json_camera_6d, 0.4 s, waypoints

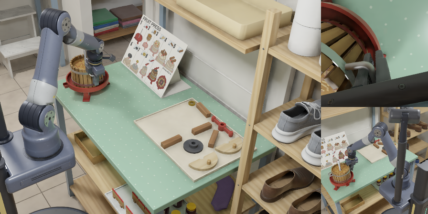R -319 -123 2093, -8 72 69, 55 61 -57, 8. Base. Camera 2093, 2 -81 -59
{"arm": {"position": [-0.319, -0.123, 2.093], "rotation": [0.829, -0.335, 0.448, 0.553, 0.611, -0.566], "gripper": 0.008}, "base": [0.000, 0.000, 0.000]}

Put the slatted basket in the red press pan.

{"arm": {"position": [-0.320, -0.120, 2.092], "rotation": [0.823, -0.345, 0.450, 0.565, 0.576, -0.591], "gripper": 0.023}, "base": [0.000, 0.000, 0.000]}
